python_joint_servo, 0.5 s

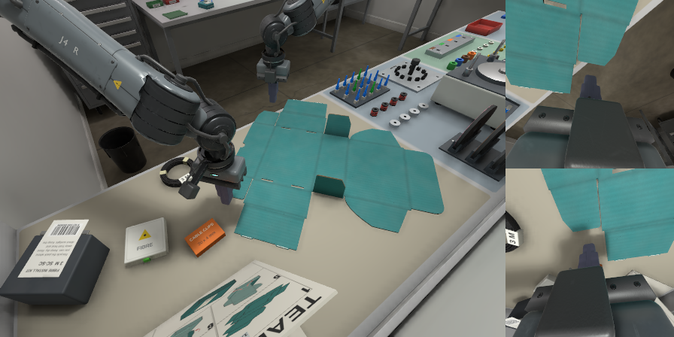R joints 9 37 -45 82 -51 -47 -38, 324 -261 45, 0 0 -100, 78 63 0, 0. L joints 12 29 -98 98 -21 -66 64, 58 73 44, 0 1 -100, -78 -62 -1, 0. Torso joints 684. Camera 634 -366 496, -57 33 -75, 55 83 -5
right.servo_j([0.155, 0.645, -0.790, 1.425, -0.888, -0.828, -0.663])
right.gripper.move(0.000)
left.servo_j([0.209, 0.511, -1.710, 1.705, -0.358, -1.158, 1.123])
left.gripper.move(0.000)
torso.move(0.684)

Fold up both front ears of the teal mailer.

right.servo_j([0.157, 0.604, -0.847, 1.331, -0.768, -0.798, -0.737])
left.servo_j([0.219, 0.459, -1.736, 1.582, -0.316, -1.083, 1.093])
left.gripper.move(0.001)
